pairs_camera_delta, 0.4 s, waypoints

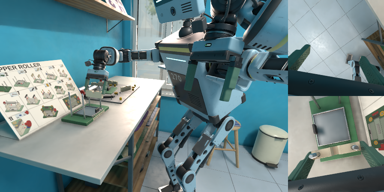R -278 -27 862, -15 98 -11, -97 -12 23, 99. L 153 -14 386, -18 97 16, -42 -23 88, 110. Base. Camera 370, 4 -95 -32

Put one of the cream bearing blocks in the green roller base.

R: position x=-2 y=+54 z=+18 rotation rx=+0.0 ry=-0.1 rz=+0.0 grip=-10 | L: position x=+0 y=-1 z=+0 | base forward=+0 left=+0 turn_left=+0.0
